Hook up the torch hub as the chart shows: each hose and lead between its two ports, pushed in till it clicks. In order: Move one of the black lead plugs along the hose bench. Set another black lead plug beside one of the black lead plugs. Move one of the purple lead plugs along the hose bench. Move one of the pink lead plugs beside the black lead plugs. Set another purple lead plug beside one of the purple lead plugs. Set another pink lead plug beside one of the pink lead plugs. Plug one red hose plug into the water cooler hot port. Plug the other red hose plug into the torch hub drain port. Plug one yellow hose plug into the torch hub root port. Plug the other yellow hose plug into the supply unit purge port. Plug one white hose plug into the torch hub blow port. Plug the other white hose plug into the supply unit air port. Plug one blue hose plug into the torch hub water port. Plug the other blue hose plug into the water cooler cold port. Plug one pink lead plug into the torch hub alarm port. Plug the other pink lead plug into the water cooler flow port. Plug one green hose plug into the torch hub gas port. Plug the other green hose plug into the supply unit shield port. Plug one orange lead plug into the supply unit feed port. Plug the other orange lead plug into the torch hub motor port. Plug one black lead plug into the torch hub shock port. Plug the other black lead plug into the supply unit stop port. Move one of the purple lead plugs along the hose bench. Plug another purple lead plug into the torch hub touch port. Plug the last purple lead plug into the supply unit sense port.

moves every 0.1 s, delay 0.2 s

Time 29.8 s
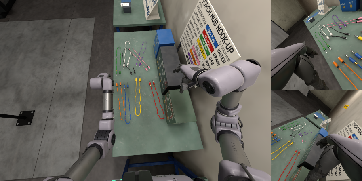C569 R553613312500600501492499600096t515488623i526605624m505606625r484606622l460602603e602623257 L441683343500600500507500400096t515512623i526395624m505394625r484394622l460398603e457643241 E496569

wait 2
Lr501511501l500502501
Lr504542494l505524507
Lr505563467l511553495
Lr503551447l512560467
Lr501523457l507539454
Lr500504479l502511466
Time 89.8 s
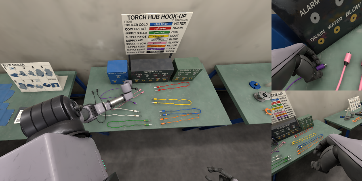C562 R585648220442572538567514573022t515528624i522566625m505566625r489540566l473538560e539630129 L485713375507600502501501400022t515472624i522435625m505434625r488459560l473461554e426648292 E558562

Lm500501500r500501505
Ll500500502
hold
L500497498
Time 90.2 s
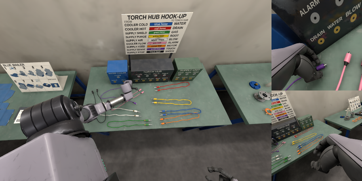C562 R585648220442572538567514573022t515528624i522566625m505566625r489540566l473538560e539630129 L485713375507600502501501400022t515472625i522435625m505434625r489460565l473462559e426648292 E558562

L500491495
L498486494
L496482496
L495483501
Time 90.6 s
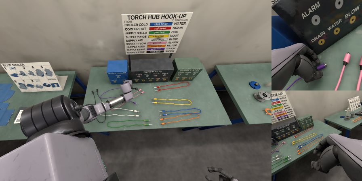C562 R585648220442572538567514573022t515528624i522566625m505566625r489540566l473538560e539630129 L485709373507600502501502400022t515472625i522435625m505435625r489460566l473462559e424648292 E558562

L494487506
L496493507
L498497504
hold
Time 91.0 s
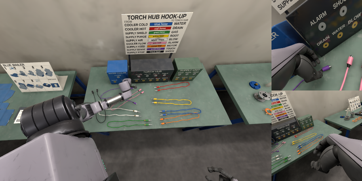C562 R585648220442572538567514573022t515529624i522566625m505566625r489540566l473538560e539630129 L483705375507600502501502400022t515472625i522435625m505435625r489460566l473462559e420646294 E558562

hold
hold
L501492496
L502483493500499500500
L506477489500495500500
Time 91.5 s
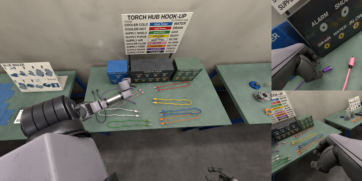C562 R585648220442572538567514573022t515529624i522566625m505566625r489540566l473538560e539630129 L483704375507600501501501400022t515472625i522435625m505435625r489460566l473462559e419646294 E558562

L513475488500490500500
L522481492500485500500
L528491499500482500500
L530497499500481500500
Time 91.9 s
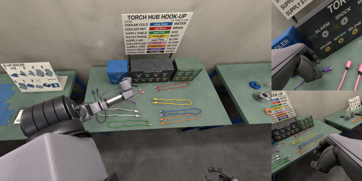C562 R585648220442572538567514573022t515528624i522566625m505566625r489540566l473538560e539630129 L486694371507600503511502401022t515472625i522435625m505435625r489460566l473462559e425648292 E558562

L530501494500480500500
L527506490500481500500
L525512489500481500500
L517518494500484501500
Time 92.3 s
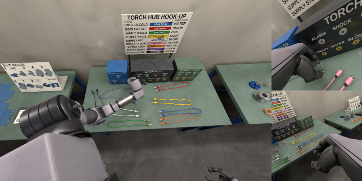C562 R585648220442572538567514573022t515529624i522566625m505566625r489540566l473538560e539630129 L499694369506600504539501408022t515472625i522435625m505435625r489460566l473462559e447650288 E558562

L509523498500486501500
L503521501500491500500
L501516500500494500500
L500507500
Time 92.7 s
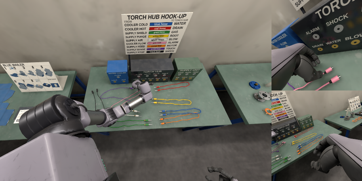C562 R585648220442572538567514573022t515529624i522566625m505566625r489540566l473538560e539630129 L505703367505600506559502420022t515472625i522435625m505435625r489460566l473462559e458649288 E558562

L500502500
hold
hold
L502507502500502500500
L504514504500503500500
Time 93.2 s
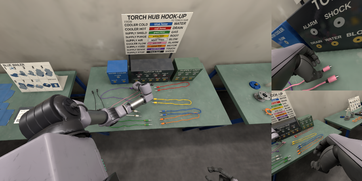C562 R585648220442572538567514573022t515528624i522566625m505566625r489540566l473538560e539630129 L505704367504600506561502421022t515472625i522435625m505435625r489460566l473462559e459649288 E558562

L505517505500504500500
L504517504500504499500
L502515502
L501511501500501500500
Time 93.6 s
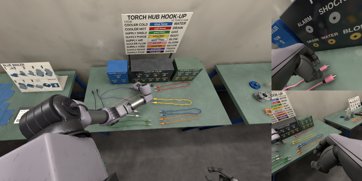C562 R585648220442572538567514573022t515528624i522566625m505566625r489540566l473538560e539630129 L507710369504600505558502418022t515472625i522435625m505435625r489460566l473462559e461648289 E558562

L501505500
hold
Lt501500500
hold
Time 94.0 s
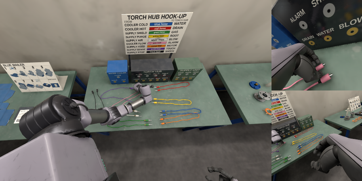C562 R585648220442572538567514573022t515528624i522566625m505566625r489540566l473538560e539630129 L507714369505600505556502417022t514472624i522435625m505435625r489460566l473462559e462648290 E558562

Lt501498500i500501500m500501500
Lt501495500i500504500m500505500
hold
Lt501494500i500505500m500505500
Lt501494500i500505500m500505500
Lt501494500i500505500m500505500
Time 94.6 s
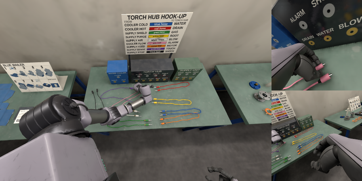C562 R585648220442572538567514573022t515528624i522566625m505566625r489540566l473538560e539630129 L507714369505600505556501417014t515469625i522440625m505440625r489460566l473462559e462648290 E558562

Li500505500m500505500
Lt501490497i500503499m500503498
Lt503476491i499509496m500509495r500500498l500500498
L499501499t504464483i499515493m500514492r500500497
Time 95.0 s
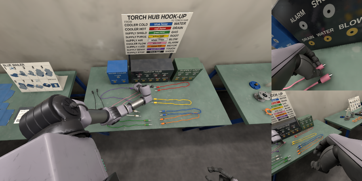C562 R585648220442572538567514573022t515528624i522566625m505566625r489540566l473538560e539630129 L507713369505600505556502417010t515467625i521442626m505443625r489460566l473462559e462648290 E558562

L496492499t504470487i499514494m500513493l500500497
L491482497t503475490i499512495m500511494r500500497
L480472493500498500500t503479492i499510496m500510495r500500497l500500498
L467468488500495500500t503481493i499509497l500500498
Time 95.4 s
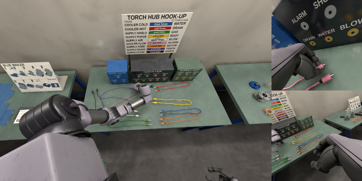C562 R585648220442572538567514573022t515528624i522566625m505566625r489540566l473538560e539630129 L505710369505600505556502417007t514465624i521442625m505443625r489460562l473462556e459649289 E558562

L456471485500493500500t502482493m500509496r500500497l500500498
L452476484500491500500t502483494i499508497m500508496l500499498
L450480484500490501500t502484494r500499497l500499498
L450484485499489501500l500499498
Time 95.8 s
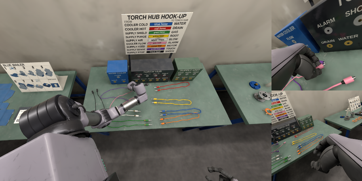C562 R585648220442572538566514573022t515528624i522566625m505566625r489540566l473538560e539630129 L486697362505600507565502424008t515465624i521442625m505442625r489460558l473462554e442651285 E558562

L449488488499487501500t502485495i499507498m500507497r500499498l500499498
L448490492500486500500r500499499
L449493496500486500500r500499499l500499499
L449496499499485501500r500499499l500499499
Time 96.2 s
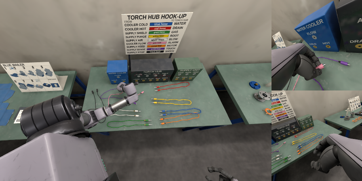C562 R585648220442572538566514573022t515528624i522566625m505566625r489540566l473538560e539630129 L468692358504600507576502436008t515466624i521442625m505442625r488458556l472461552e422649285 E558562

L449499503499485501500
L451501505500485500500
L452503507500484500500
L452504509499484501500
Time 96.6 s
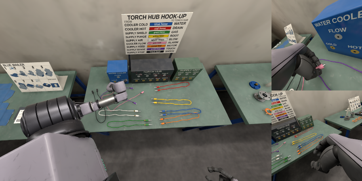C562 R585648220442572538567514573022t515528624i522566625m505566625r489540566l473538560e539630129 L446692358502600508588501453008t515466624i521442625m505442625r488457555l472460551e402638294 E558562

L453505511499484501500
L453506512499484500500
L454507514499484500500
L454507516500484500500
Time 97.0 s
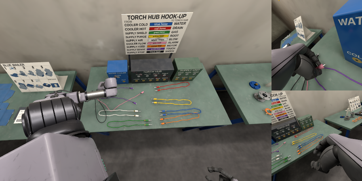C562 R585648220442572538567514573022t515528624i522566625m505566625r489540566l473538560e539630129 L424694363500600507598501478008t515466624i521442625m505442625r488457555l472460551e387620308 E558562

L455507518500485500500
L456507519499486500500
L457508524499486500500
L459510529500486500500
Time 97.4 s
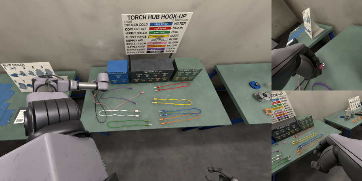C562 R585648220442572538567514573022t515529624i522566625m505566625r489540566l473538560e539630129 L407697370499600507600501497008t515466624i521442625m505442625r488457555l472460551e383604319 E558562

L463512534500487500500
L466516536500488500500
L473522532501489501500
L480528524501492501500t501486496
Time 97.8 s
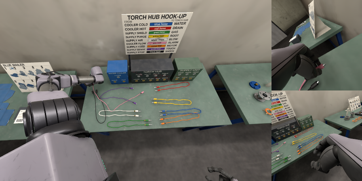C562 R585648220442572538567514573022t515528624i522566625m505566625r489540566l473538560e539630129 L390702384498600506599501517008t515465624i521442625m505442625r488457555l472460551e390610321 E558562

L491527512500496501500
L498521504500498501500
L500512500
L501505499
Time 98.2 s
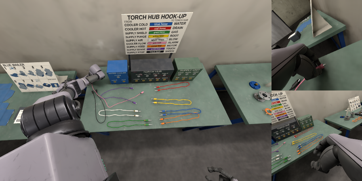C562 R585648220442572538567514573022t515528624i522566625m505566625r489540566l473538560e539630129 L384712391497600506597501526008t515465625i521442625m505442625r488457555l472460551e407625322 E558562

Lt501488496i500506497m500506497
Lt501490497i500505498m500505498
Lt502488496m500506497
Lt501490497m500505498
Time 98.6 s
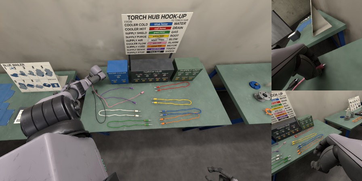C562 R585648220442572538567514573022t515528624i522566625m505566625r489540566l473538560e539630129 L385713390497600506597501526008t514466625i521442625m505442625r488457555l472460551e408626321 E558562

Lt501492498i500504499m500504499
Lt500497499i500502499m500502499
Lt500501500i500500499m500500499
Li500499500m500499500
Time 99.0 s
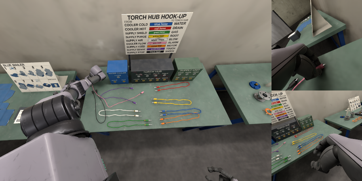C562 R585648220442572538567514573022t515528624i522566625m505566625r489540566l473538560e539630129 L385713390497600506597502526009t515466625i521442625m505442626r488457555l472460551e408626321 E558562

Lm500499500
Lt500501500i500499500m500499500
Lt500503500i500497500m500497500
Lt500507500i501493500m500493500r500501503l500501502
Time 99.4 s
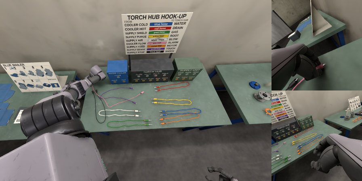C562 R585648220442572538567514573022t515528624i522566625m505566625r489540566l473538560e539630129 L385713390497600506597502526012t515467625i522440625m505441625r488457555l472460551e409626321 E558562

Lm500494500r500502506l501502505
Li500497500r500503507l501503506
Lt500503499r500501506l500501505
Lr500500505l500500504
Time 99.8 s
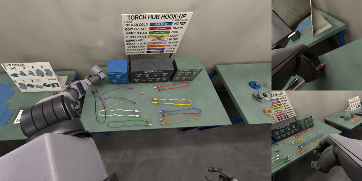C562 R585648220442572538567514573022t515528624i522566625m505566625r489540566l473538560e539630129 L385714390497600506597501526024t515473625i522434625m505434625r489460561l473462555e409626321 E558562

Lt501500500
Lt500498500r500500502
L500499500l500500501
L500491500t500498500
